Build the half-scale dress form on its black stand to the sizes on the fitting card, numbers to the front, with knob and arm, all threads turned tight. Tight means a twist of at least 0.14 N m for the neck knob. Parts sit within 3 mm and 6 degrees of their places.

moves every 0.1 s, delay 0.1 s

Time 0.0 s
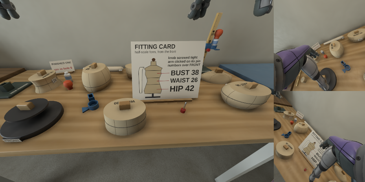C536 R538498307500600500461500592096t515488623i521606624m504606625r487607622e607485254 L434498303500600500539500408096t515512623i521394624m504394625r487393622e404497237

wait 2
Ri501500500r500489501
Ri502500500m501500500r500458494
Ri502500500m502500500r502437467
Rm502500500r503450448
Rr502479458
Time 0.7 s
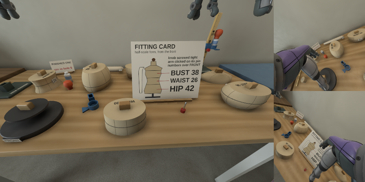C536 R538498307500600500461500592096t515488623i523605624m505606625r488550602e607485254 L434498303500600500539500408096t515512623i521394624m504394625r487393622e404497237

Rr501496480
Rr500499493
Rr500500495
R500498500r500501496 L500498500
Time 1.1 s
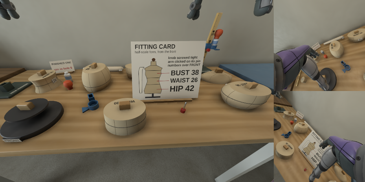C536 R538498307500600500461500592096t515488623i523606624m506606625r490539569e607485254 L434498303500600500539500408096t515512623i521394624m504394625r487393622e404497237

R500495499e500494499 L500494499e501499504
R501489499e501488497 L501489499e502496505
R501484499e502482496 L501484499e503491504
R501480499e501478496 L501480499e504486503
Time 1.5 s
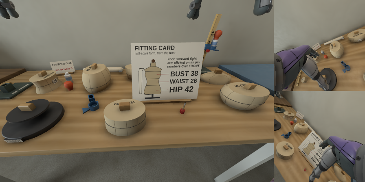C536 R538498307500600500461500592096t515488623i523606624m506606625r490540566e606484254 L434498303500600500539500408096t515512623i521394624m504394625r487393622e405498240

R500476499501500500500e500474495 L500476499e506483503
R500473499e499472494 L500473499e507481502
R500474500e499473495 L500474500501500500500e506479501
R500476500e499474496 L501476500e505479499
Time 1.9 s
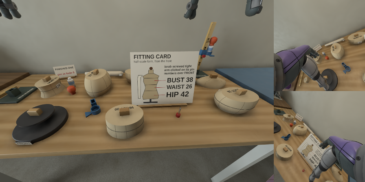C536 R537497310500600501461499592096t515488623i523606624m506606625r490540566e605483255 L433497306500600500539500408096t515512623i521394624m504394625r487393622e406500243

R500479500e500476497 L500479500e504481499
R500479500e500476497 L500478500e504480499
R500480500e501476497 L500480500e504480498
R500480500e500476497 L500480500e503480498
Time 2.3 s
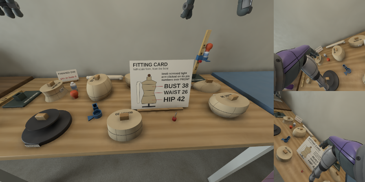C536 R535498312500600501461499592096t515488623i523606624m506606625r490540566e604482256 L432497308500600501539501408096t515512623i521394624m504394625r487393622e407501246

R499478500e499476497 L500478501e504479499
R499478501e499476497 L500478501e504479499
R500479500e499477497 L500479500e504480499
R500480500e500478497 L499480500e503481499
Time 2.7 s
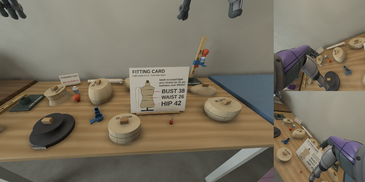C536 R534498315500600501461499592096t515488623i523606624m506606625r490540566e602482257 L431498311500600501539501408096t515512623i521394624m504394625r487393622e407502247

R500479500e499478498 L499479500e504480499
R500479501e499479498 L500480501e504480499
R500480501e499479498 L500481501e504481499
R500482500e500480498 L500482500e503482499
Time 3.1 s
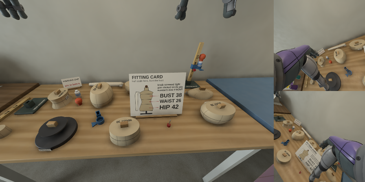C536 R533498317500600501461499592096t515488623i523606624m506606625r490540566e601481258 L430498313500600501539501408096t515512623i521394624m504394625r487393622e408503249

R500481500e500480498 L500480500e503481499
R500480500e499479499 L500480500e504481500
R500478500e499478498 L500478500e504479500
R500479500e499478498 L500479500e504480499
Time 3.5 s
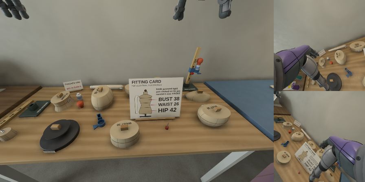C536 R533498319500600501461499592096t515488623i523606624m506606625r490540566e600481259 L429498315500600501539501408096t515512623i521394624m504394625r487393622e409503250

R500479501e499478499 L500479500e504479499
R500480501e499479499 L500480501e504481500
R500480501e499478499 L500480501e504480500
R500482500e500479499 L500483501e502482499
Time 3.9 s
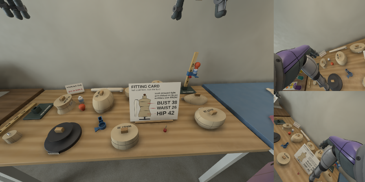C536 R532498321500600501461499592096t515488623i523606624m506606625r490540566e599480260 L428497316500600501539501408096t515512623i521394624m504394625r487393622e409503252

R500486500e502481500 L499487501499500500500e500485499
R499493501499500500500e501488501 L499493501e500491500
hold
hold
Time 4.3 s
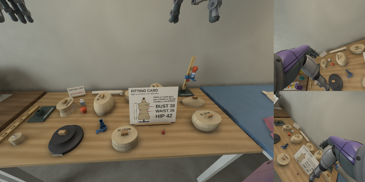C536 R531501322500600500461500592096t515488623i523606624m506606625r490540566e598482262 L428500318500600500539500408096t515512623i521394624m504394625r487393622e409507253

hold
hold
L500499500
hold
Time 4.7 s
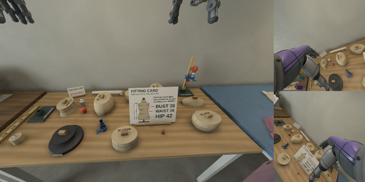C536 R531500322500600500461500592096t515488623i523606624m506606625r490540566e598482262 L428500318500600500539500408096t515512623i521394624m504394625r487393622e409506253

B501502501
B504505502
B507509504
B510514506
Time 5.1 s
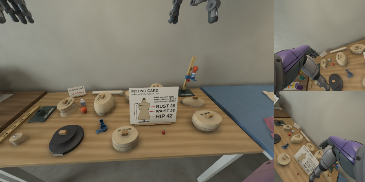C536 R531500322500600500461500592096t515488623i523606624m506606625r490540566e597482263 L428500318500600500539500408096t515512623i521394624m504394625r487393622e408506253

B512518508
B515522510
B517524511
B520528513
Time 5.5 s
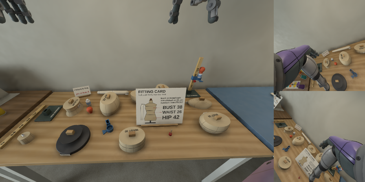C536 R531500322500600500461500592096t515488623i523606624m506606625r490540566e596482263 L428500318500600500539500408096t515512623i521394624m504394625r487393622e407506253

R499500501 B522530514
B524533515
B525535516
B526537517
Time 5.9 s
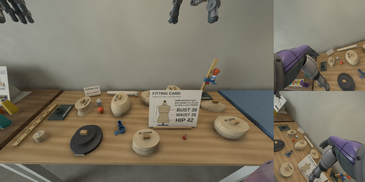C536 R531500322500600500461500592096t515488623i523606624m506606625r490540566e595482263 L428500318500600500539500408096t515512623i521394624m504394625r487393622e406506253

B526539517
B528541518
B528541518
B529541519
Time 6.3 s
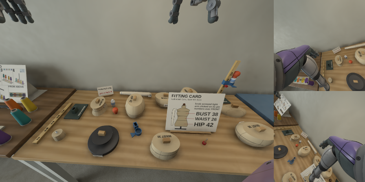C536 R531500322500600500461500592096t515488623i523606624m506606625r490540566e595482263 L428500318500600500539500408096t515512623i521394624m504394625r487393622e406506253

B529541519
B528540518
B528540518
B526538517
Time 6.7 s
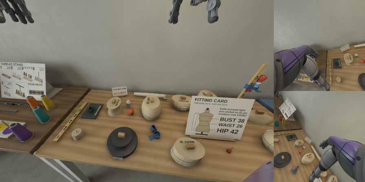C536 R531500322500600500461500592096t515488623i523606624m506606625r490540566e596482263 L428500318500600500539500408096t515512623i521394624m504394625r487393622e406506253

B526537517
B524534515
B523532514
B520529513
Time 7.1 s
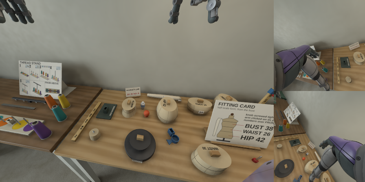C536 R531500322500600500461500592096t515488623i523606624m506606625r490540566e596482263 L428500318500600500539500408096t515512623i521394624m504394625r487393622e407506253

B518526512
B516523511
B514520509
B511516507
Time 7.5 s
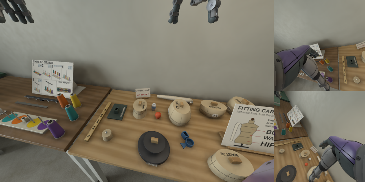C536 R531500322500600500461500592096t515488623i523606624m506606625r490540566e597482263 L428500318500600500539500408096t515512623i521394624m504394625r487393622e408506253

B508511505
B505507503
hold
hold
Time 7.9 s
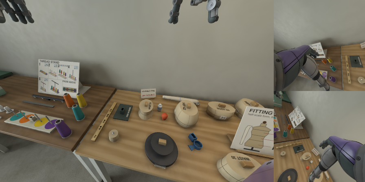C536 R531500322500600500461500592096t515488623i523606624m506606625r490540566e598482262 L428500318500600500539500408096t515512623i521394624m504394625r487393622e409506253

hold
R506510504t500504501i500493501m500496500
R512521510500499500500t500510501i500487501m500490500
R523536519500496500500t500511501i501486501m500488500
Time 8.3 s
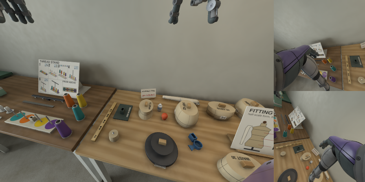C536 R532503324500600500461500592096t515490624i523601625m506604625r490540566e601485263 L428500318500600500539500408096t515512623i521394624m504394625r487393622e409506253

R532547525500492500500t500512500i501489500m500488500
R536552528500488500500t500512500i500489500m500488500
R537552529500485500500t500513500i500489500m500488500
R536550529501483500500t500513500i500489500m500488500
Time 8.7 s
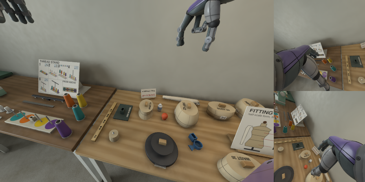C536 R545521334500600500449500586065t515506624i524584626m506588625r490540566e612505270 L428500318500600500539500408096t515512623i521394624m504394625r487393622e409506253

R534547528501482500500t500511500i500495500m500489500
R535547527500480500500t500503500i500495500m500495500
R535547527500480500500t500502500m500496500
R534547527501480499500t500501500
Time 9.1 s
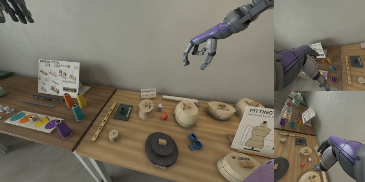C536 R559541346498600500428499569045t515517624i524576626m506576625r490540566e616525275 L428500318500600500539500408096t515512623i521394624m504394625r487393622e409506253

R533548526501480499500t501515498i499493499m500492498r500500498
R532550525501480500500t500501500i500499500m500499500r500500499
R532552525501481500500t500499500i500501500r500500501
R529555523501484500500r500500501
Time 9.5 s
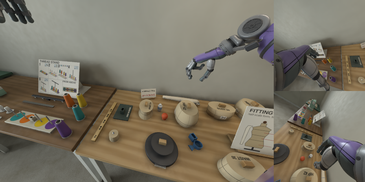C536 R573562356498600500411498546034t516523624i523572625m506572625r490540565e613523279 L428500318500600500539500408096t515512623i521394624m504394625r487393622e409506253

R525556520501487499500i500502500
R520562516501490499500
R513562511501493500500
R507553505
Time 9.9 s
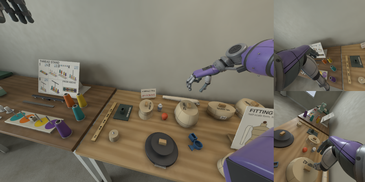C536 R582585364498600500405498530040t515520624i524574625m506574625r490540566e605525290 L428500318500600500539500408096t515512623i521394624m504394625r487393622e409506253

R503535502
R501517500
hold
hold
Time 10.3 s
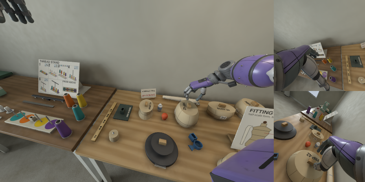C536 R583598365498600501404498529040t515520624i524574625m506574625r490540566e604528293 L428500318500600500539500408096t515512623i521394624m504394625r487393622e409506253

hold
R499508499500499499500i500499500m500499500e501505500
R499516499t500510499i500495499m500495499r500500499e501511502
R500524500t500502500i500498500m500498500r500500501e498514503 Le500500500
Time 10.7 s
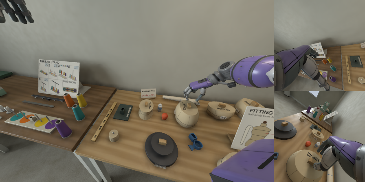C536 R583600365499600501404498528039t515520624i524574625m506573625r490540566e604530293 L428500318500600500539500408096t515512623i521394624m504394625r487393622e409506253

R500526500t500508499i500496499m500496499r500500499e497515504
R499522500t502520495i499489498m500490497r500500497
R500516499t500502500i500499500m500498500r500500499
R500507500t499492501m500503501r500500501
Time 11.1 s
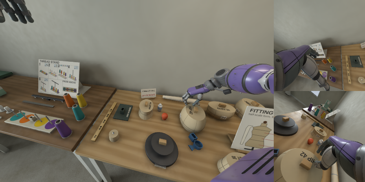C536 R583609365499600500404499528015t516535622i523565624m506565623r490540564e602534294 L428500318500600500539500408096t515512623i521394624m504394625r487393622e409506253

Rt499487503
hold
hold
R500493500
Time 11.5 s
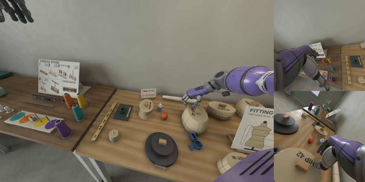C536 R583610365499600501404499528032t515523624i524570625m506570625r490540566e602535294 L428499318500600500539500408096t515512623i521394624m504394625r487393622e409506253

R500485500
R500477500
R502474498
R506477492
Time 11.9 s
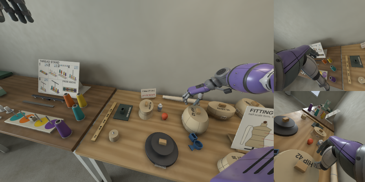C536 R583604365499600501404499528032t515523625i524570625m506570625r490540566e605532292 L428500318500600500539500408096t515512623i521394624m504394625r487393622e409506253

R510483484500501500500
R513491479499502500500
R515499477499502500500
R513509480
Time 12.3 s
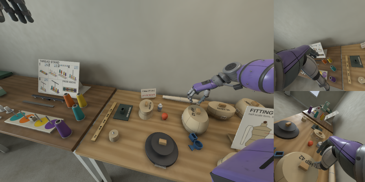C536 R587598358499600500405499530032t515523625i524570625m506570625r490540566e612534282 L428500318500600500539500408096t515512623i521394624m504394625r487393622e409506253

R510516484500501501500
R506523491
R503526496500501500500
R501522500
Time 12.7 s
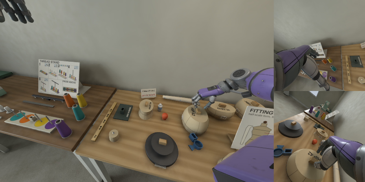C536 R591605353498600500405498531032t515523625i524570625m506570625r490540566e615537279 L428499318500600500539500408096t515512623i521394624m504394625r487393622e409506253

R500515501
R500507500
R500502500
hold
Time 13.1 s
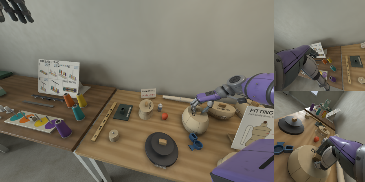C536 R591610353498600500405498531032t515523625i524570625m506570625r490540566e614537280 L428500318500600500539500408096t515512623i521394624m504394625r487393622e409506253

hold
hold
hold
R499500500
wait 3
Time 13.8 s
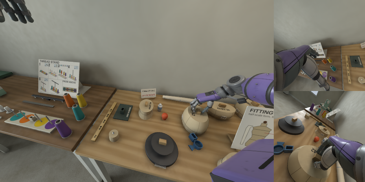C536 R591610353499600501405498531032t515523625i524570625m506570625r490540566e614536280 L428500318500600500539500408096t515512623i521394624m504394625r487393622e409506253

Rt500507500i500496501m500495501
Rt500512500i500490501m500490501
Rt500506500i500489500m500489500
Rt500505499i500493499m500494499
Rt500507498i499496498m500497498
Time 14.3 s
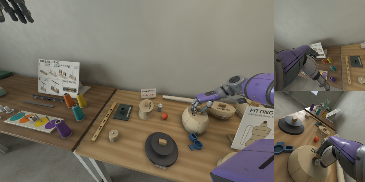C536 R591610353498600501405498531016t515530625i524561626m506561626r490540566e614536280 L428500318500600500539500408096t515512623i521394624m504394625r487393622e409506253

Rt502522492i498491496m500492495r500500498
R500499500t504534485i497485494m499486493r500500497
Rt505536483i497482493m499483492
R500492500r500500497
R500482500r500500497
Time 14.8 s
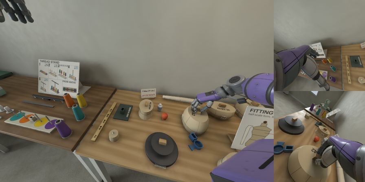C536 R591610353499600500405499531012t515534624i523561625m506561625r490540563e614537280 L428500318500600500539500408096t515512623i521394624m504394625r487393622e409506253

R497468499500498500500t504533484
R493455496500494500500t504531485i498483493m499485492r500501497
R485451491500488500500t503530487i498484494m499485493
R475458484499481500500t503528487m499486493r500501497
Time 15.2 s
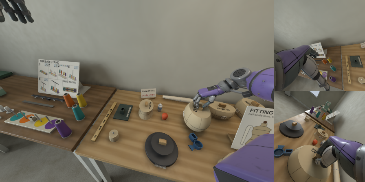C536 R589596352499600501403498526012t515534624i523561625m506561625r490541559e616537276 L428499318500600500539500408096t515512623i521394624m504394625r487393622e409506253

R468468479499474500500t503527488i498485494
R465477477499470500500t503526489i499485495m499487494r500501498
R464484476500467501500i499486495
R464489476500466501500r500501499
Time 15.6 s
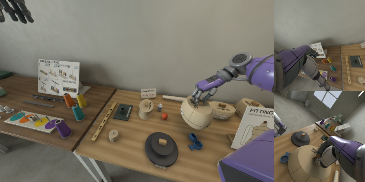C536 R577584343499600500401499489012t515534624i524561625m505561625r490542556e615534279 L428500318500600500539500408096t515512623i521394624m504394625r487393622e409506253

R465493477499466500500t502525490m500488494
R465495477499465500500t502524490
R466497477499465500500i498487495
R466498477499466501500
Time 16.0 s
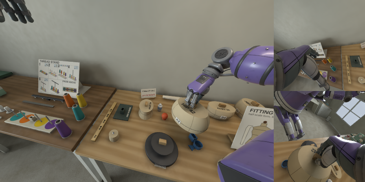C536 R562581333499600499418499443012t515534624i524561625m506561625r490543556e609526286 L428500318500600500539500408096t515512623i521394624m504394625r487393622e409506253

R464499476499467501500e482486519
R462500474500467500500t503526489i497486495m500487494e480488520
R459502473500469500500
R455504470500472500500t503527489
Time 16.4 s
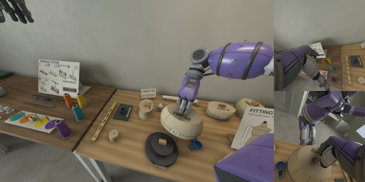C536 R548581323500600499453499412012t515534624i524561625m506561625r490543556e600521294 L428500318500600500539500408096t515512623i521394624m504394625r487393622e409506253

R458507472499480501500
R466511477499488501500
R479513486500495501500
R491513494
